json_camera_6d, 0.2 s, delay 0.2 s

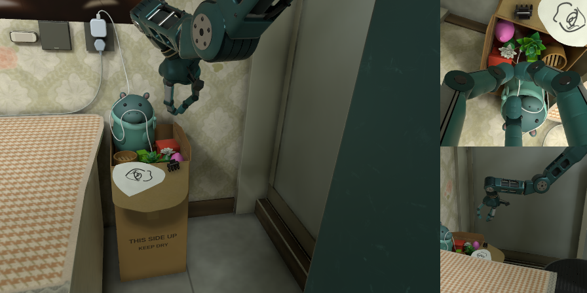R -112 -100 877, -13 75 64, -99 -8 -12, 21, tips 0 -9 152, 8 5 153, -33 19 152. Camera 925, 7 -90 -43
{"arm": {"position": [-0.112, -0.100, 0.877], "rotation": [0.039, 0.652, -0.757, -0.990, -0.077, -0.117], "gripper": 0.021, "thumb": [0.000, -0.009, 0.152], "index": [0.008, 0.005, 0.153], "middle": [-0.033, 0.019, 0.152]}}

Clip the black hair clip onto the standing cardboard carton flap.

{"arm": {"position": [-0.115, -0.064, 0.895], "rotation": [0.039, 0.652, -0.758, -0.990, -0.077, -0.118], "gripper": 0.020, "thumb": [0.000, -0.008, 0.152], "index": [0.008, 0.005, 0.152], "middle": [-0.034, 0.020, 0.152]}}
